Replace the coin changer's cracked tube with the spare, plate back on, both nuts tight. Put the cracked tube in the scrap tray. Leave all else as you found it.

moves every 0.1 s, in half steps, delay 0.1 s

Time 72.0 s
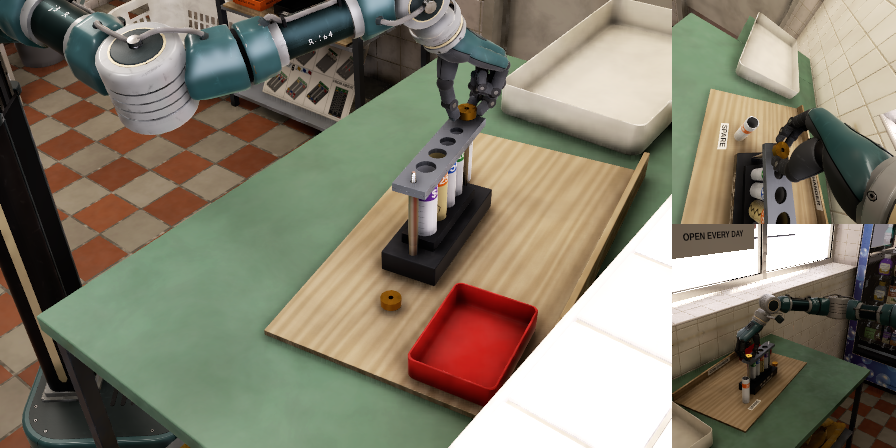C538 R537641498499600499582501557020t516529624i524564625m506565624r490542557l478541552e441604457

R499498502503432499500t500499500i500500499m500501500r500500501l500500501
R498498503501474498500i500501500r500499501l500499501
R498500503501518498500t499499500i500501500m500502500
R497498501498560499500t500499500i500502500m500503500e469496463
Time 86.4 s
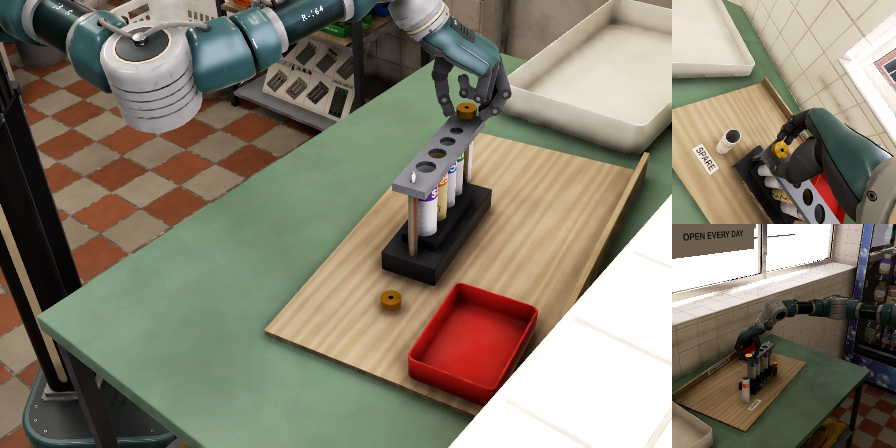C538 R537641498500600500595500469032t516523624i524571626m507571625r490540564l478539558e444604460

R498498503498622499500t499504500i500497500m500497500r500500502e558492579
R499498502498622499500t499505500i500494500m500495500
R499498502497616501500t500505500i500494500
R495498504499594502500t501500500i500495500m500495500
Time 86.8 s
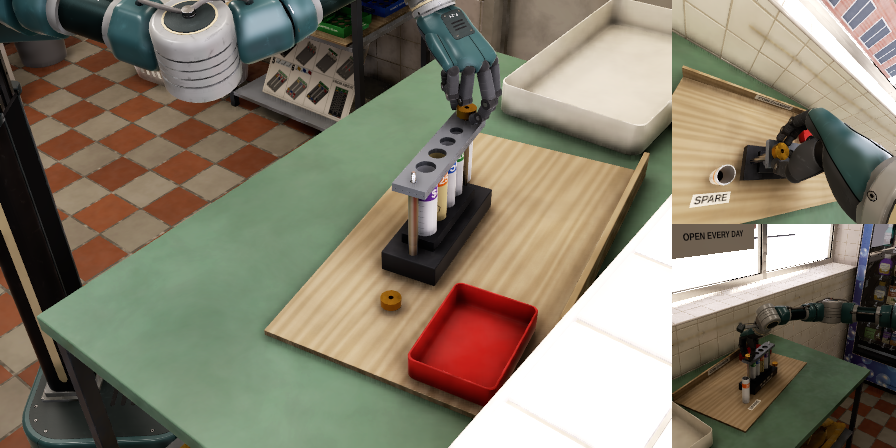C538 R538641498501600500543500410025t514526625i524566626m507567625r491540566l479539559e456603477

R493498503499562502500t501504499i500499499m500499500
R494498501499514502500t501509497i499497498m499497498r500500498l500500498
R494498501499466502500t501515496i499494498m499494497r500500497
R496500499502422501500t501515496i499492498m500493497l501500497e464500424
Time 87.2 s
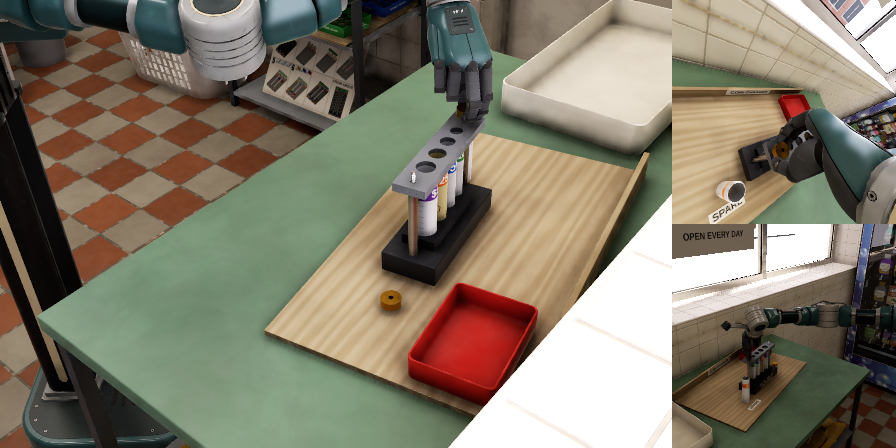C538 R538641498500600500528500404021t516529624i523565625m506566625r491540564l478539558e458603482

R496498499502394501500m500493498r500500497
R496498499502380501500t500515496i499492498m500493498r499500497l501501498
R497500501502378501500t499515496l500501498
R497500501502380501500r500500497l500500498
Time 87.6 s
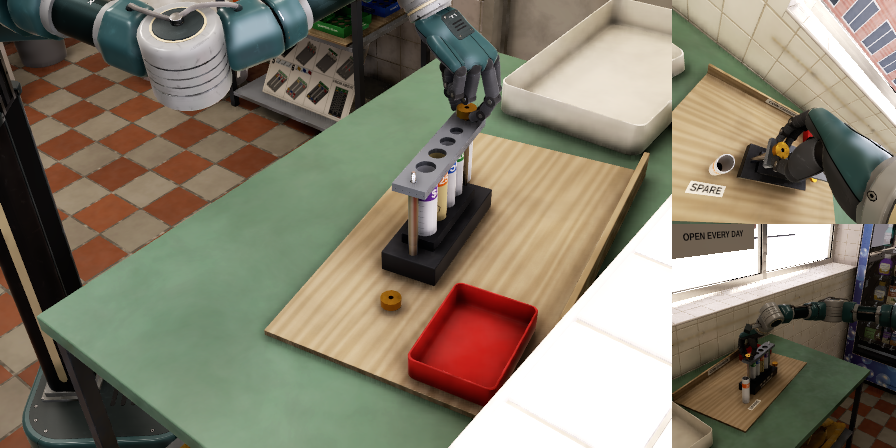C538 R538641498500600500581500441020t517529624i524564625m506565625r490540561l479540555e450603468

R498500499502384501500l500500498e456498447
R498500499503390499500t498515496r500501497l500501498
R498498499503398499500e482498481
R500500500503400499500
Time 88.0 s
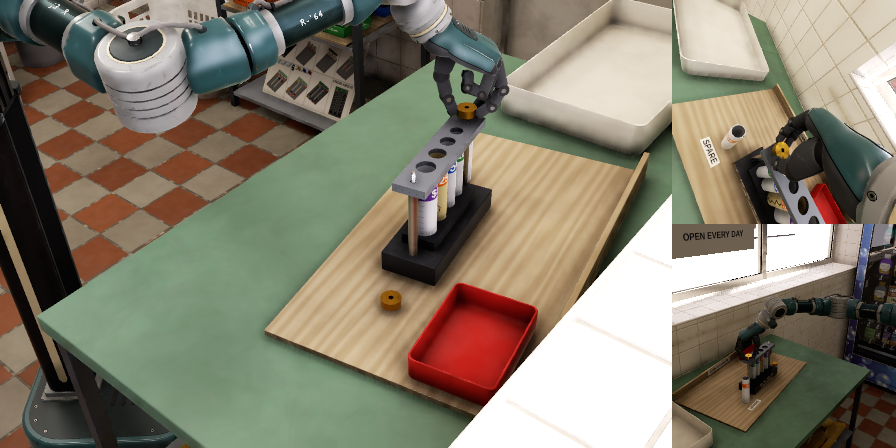C538 R537641498499600500597501523020t517530624i524564625m506565625r490541557l478541552e441603456

R500500500503402499500t498515495r500501499l500501498
R500500500503404499500
R499498502503418499500
R499498502503436499500r499501499
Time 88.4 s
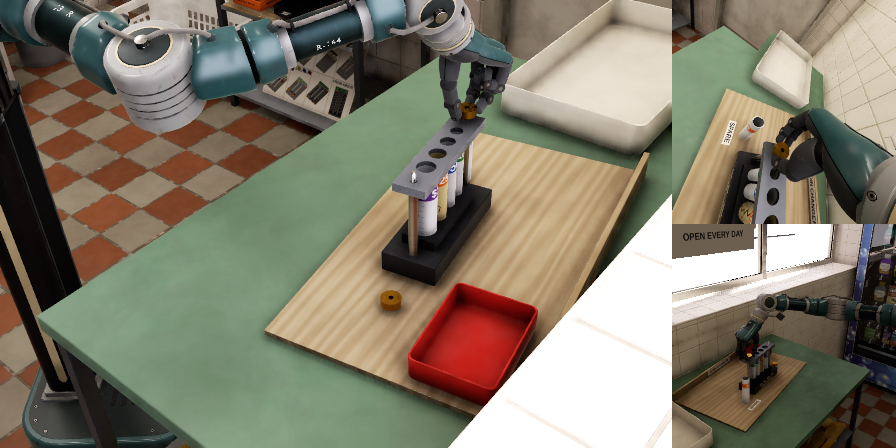C538 R537641498500600500569500572020t516529624i524564625m506565625r490542557l478542551e443605459

R499498502501462498500
hold
R498498503500496500500
hold
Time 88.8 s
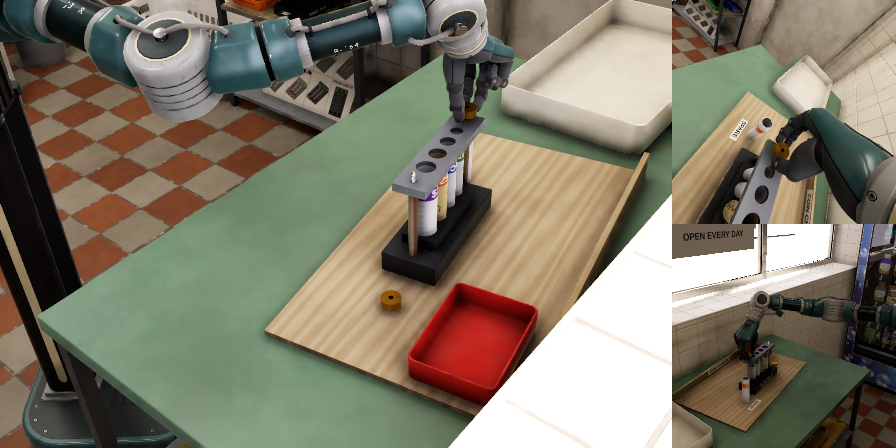C538 R537641498500600500551500586020t516529624i524564625m506565625r489543556l478542550e448604465

R501498503
Rt497515495m500494498r500501500
hold
Rt498508498i499497499m500497499
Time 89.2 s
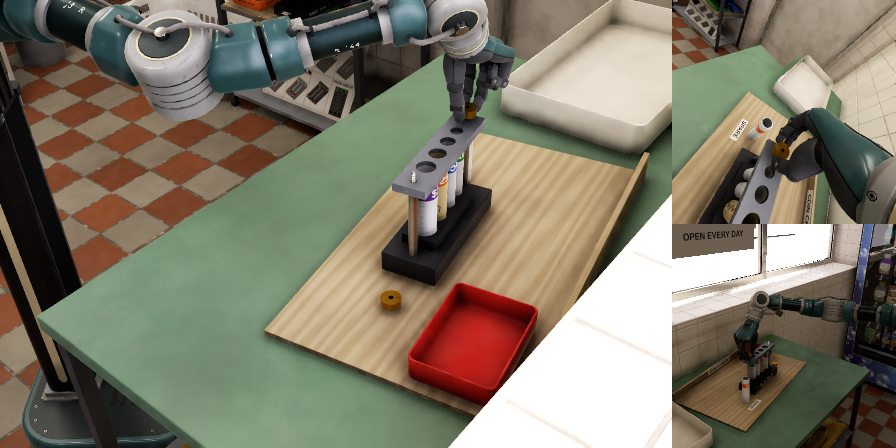C538 R537641498500600500551500586020t516529624i524564625m506565625r490543556l478542550e448604465

R501498503500504500500t501500500i500501500m500499500r500499500
R501498503500516500500t501499500m500501500
R499500502500534500500t500499500i500502500m500502500e479498474
R497500501498556499500t500499500i500502500m500503500
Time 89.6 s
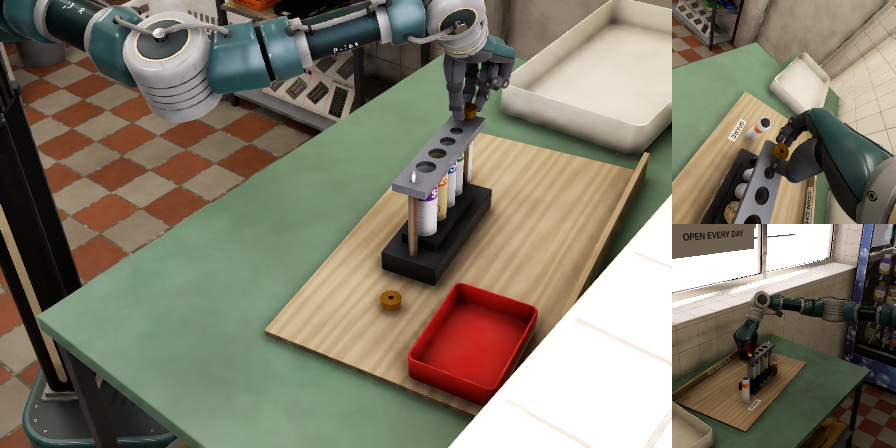C538 R538641498500600500557500582024t516526624i524565625m506566625r490542556l478542550e447604464

R496498502498576499500t500499500i500503500m500503500
R498498503498590499500t500497500i500503500m500503500
R498498503500596500500t500498500e484504485
R498498503501598498500t499498500i500502500r500499504l500498504e499520502
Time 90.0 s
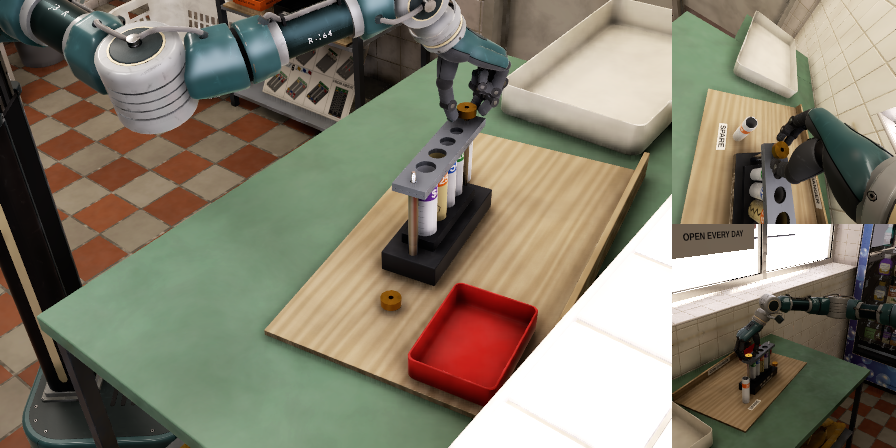C538 R538641498500600499591501542029t516524624i524568625m506570625r490542556l478542550e441603457

R498500503498604499500i500502500l500499503
R499498502498612499500r500499507l501498505
R499496504498618499500m500501500l501499503
R498498503498622499500r500499505
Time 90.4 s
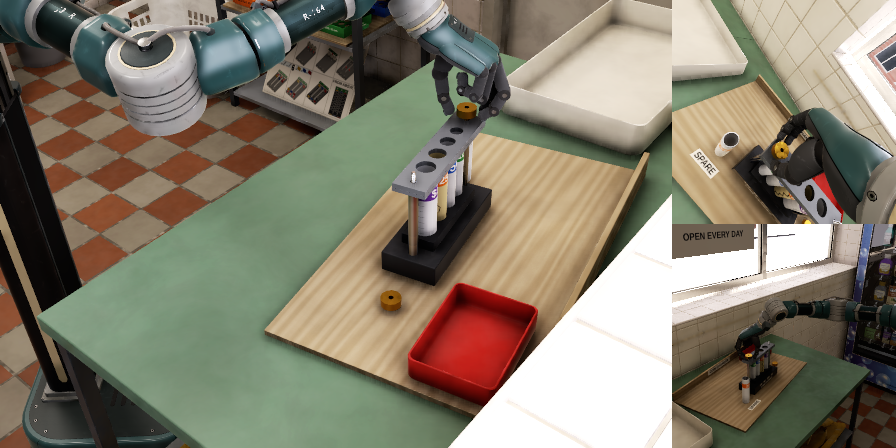C538 R537641498500600501592500461032t515523624i524571625m506570625r490541563l478539556e445606462

R498498503497622501500t500505500i500496500m500495500l500500504e564494592
R499498502497622501500m500495500r500500502
R496498502497608501500t500505500i500496500m500495500
R493500503499584502500t500499500i500496500m500496500
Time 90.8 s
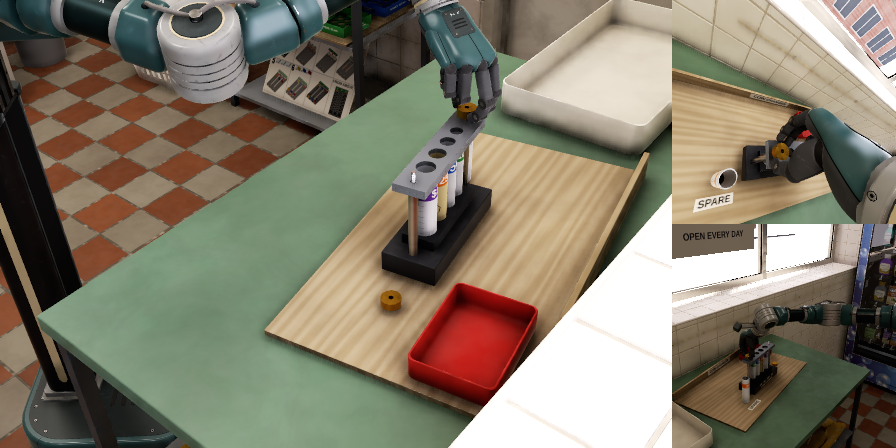C538 R538641498501600501543500410025t515527624i524567625m506566625r490540566l478539559e454605475

R493498503499542502500t500504499i500499500m500498499r500500499l501500500
R494498501499492502500t501511497i499497499m500495498r500500497l501500498e502492497
R497498501499446502500t501515496i499495498m500493497e478500450
R496498499502408501500i499494498r500500497l501500497
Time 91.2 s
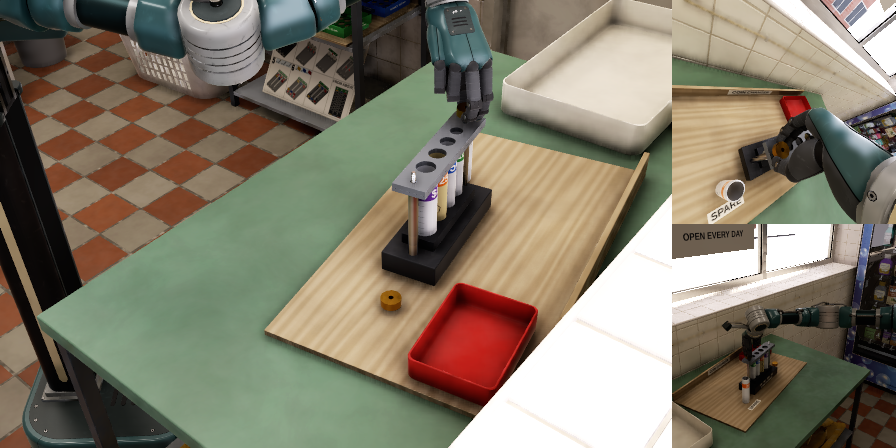C538 R538641498500600500527500404021t516529624i523565625m506566625r490540564l479539558e458604484

R497498501502388501500t500514496r500500497e445504402
R497498501502378501500t500515495i499493498m499492497r500500497l501500498
R499498502502378501500r500500497l500500498
R499500502502378501500l500500498
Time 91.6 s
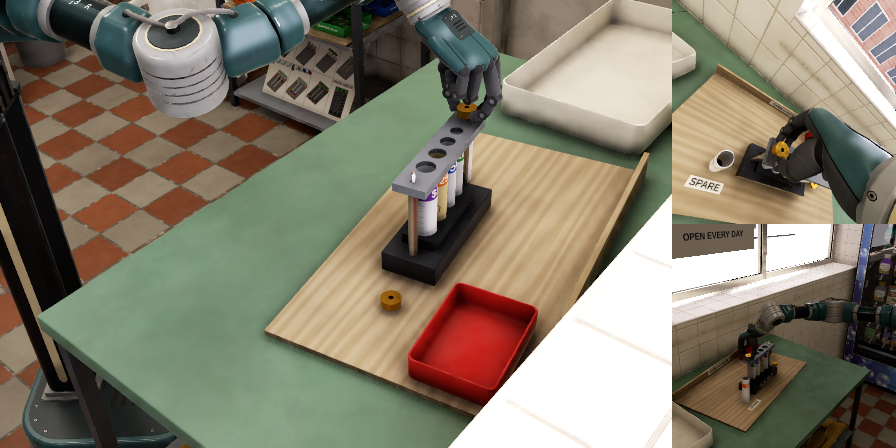C538 R537641498499600500586501448020t516530624i523565625m506565625r490540561l479539556e449604467

R497498501503382499500t499515496r500501497l500500498e458498451
R497498501503390499500
R500498500503398499500r500501498l500501498
R499498502503402499500
